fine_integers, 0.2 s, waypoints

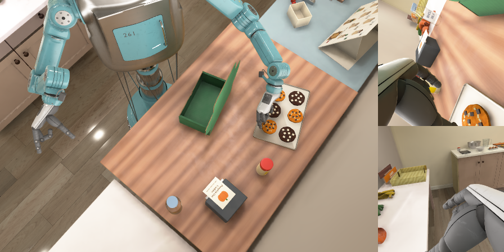R 451 -406 1255, 74 7 -67, 9 -100 0, 72, tips 15 -12 123, 15 105 124, 6 44 75. L 547 393 992, 34 14 -93, -54 84 -7, 52, tips 15 -1 125, 15 -93 126, 6 -43 74. Base. Camera 927 -79 2250, -35 11 -93, 35 93 -2
45135,-40593,125545,-28359,-1306,-12571,7185,1515,-1230,12299,1527,10540,12371,600,4369,7467,54656,39313,99169,-7951,26473,464,5249,1510,-83,12480,1487,-9316,12572,631,-4348,7435,0,0,0

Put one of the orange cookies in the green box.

45134,-40593,125546,-28360,-1304,-12572,7172,1500,-1198,12309,1513,10566,12418,601,4310,7407,55063,41108,96647,-6921,25649,1314,5251,1513,-57,12476,1491,-9339,12570,632,-4350,7447,-4,-4,-3
